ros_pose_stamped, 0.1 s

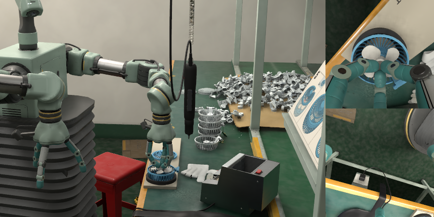R 294 -426 173, 0 0 -100, 0 100 0, 142, tips 0 -82 147, 71 41 147, -71 41 147. L 512 -58 65, 1 0 -100, 9 100 0, 4, tips 0 10 144, 9 -5 144, -9 -5 144. Base. Camera 904 -1697 786, -22 93 -30, 97 23 1
right_pose: {position: {x: 0.2936, y: -0.4258, z: 0.1727}, orientation: {x: 0.000, y: -1.000, z: -0.001, w: 0.000}}
right_gripper: {position: 0.1421}
right_thumb: {thumb_x: 0.0000, thumb_y: -0.0818, thumb_z: 0.1467}
right_index: {index_x: 0.0707, index_y: 0.0408, index_z: 0.1467}
right_middle: {middle_x: -0.0707, middle_y: 0.0408, middle_z: 0.1467}
left_pose: {position: {x: 0.5121, y: -0.0579, z: 0.0654}, orientation: {x: 0.046, y: 0.999, z: 0.000, w: 0.003}}
left_gripper: {position: 0.0044}
left_thumb: {thumb_x: 0.0000, thumb_y: 0.0101, thumb_z: 0.1444}
left_index: {index_x: 0.0090, index_y: -0.0047, index_z: 0.1444}
left_middle: {middle_x: -0.0092, middle_y: -0.0046, middle_z: 0.1445}
base: {forward: 0.0000, left: 0.0000, turn_left: 0.000}

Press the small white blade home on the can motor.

right_pose: {position: {x: 0.2947, y: -0.4260, z: 0.1722}, orientation: {x: 0.000, y: -1.000, z: -0.001, w: 0.001}}
left_pose: {position: {x: 0.5114, y: -0.0576, z: 0.0565}, orientation: {x: 0.046, y: 0.999, z: 0.001, w: 0.000}}
left_gripper: {position: 0.0163}
left_thumb: {thumb_x: 0.0000, thumb_y: 0.0157, thumb_z: 0.1475}
left_index: {index_x: 0.0138, index_y: -0.0080, index_z: 0.1475}
left_middle: {middle_x: -0.0131, middle_y: -0.0079, middle_z: 0.1476}
